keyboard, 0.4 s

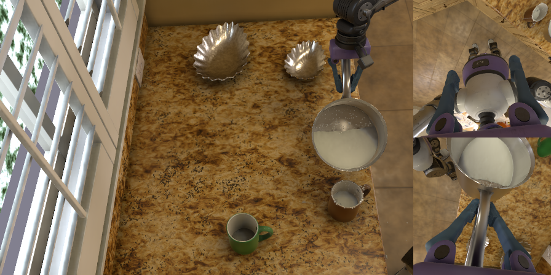R 238 973 765, -1 96 -29, -100 0 3, 10. L 493 764 336, 0 100 0, -68 0 73, 100. Camera 1236, -9 83 55, 99 11 0

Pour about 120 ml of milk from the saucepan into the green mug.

R> x10
